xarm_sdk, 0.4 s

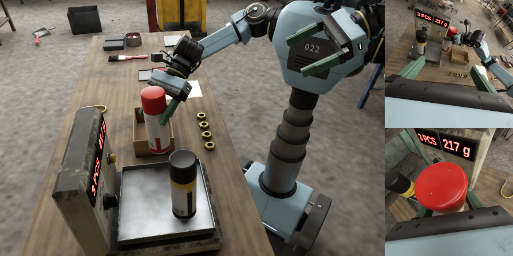R 596 -251 251, 79 2 -61, 2 -100 0, 66. L 393 35 433, 48 -71 -51, -76 -63 16, 110. Camera 1009 189 705, -62 -46 -64, -60 80 0
right.set_servo_cartesian([595.9, -250.5, 251.4, 180.0, -52.4, 1.2])
right.set_gripper_position(508)
left.set_servo_cartesian([393.2, 35.4, 432.8, 162.7, -57.7, -36.0])
left.set_gripper_position(850)

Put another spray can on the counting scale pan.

right.set_servo_cartesian([662.8, -208.8, 217.3, 181.2, -52.8, 6.3])
right.set_gripper_position(441)
left.set_servo_cartesian([392.7, 35.4, 432.9, 162.7, -57.7, -36.0])
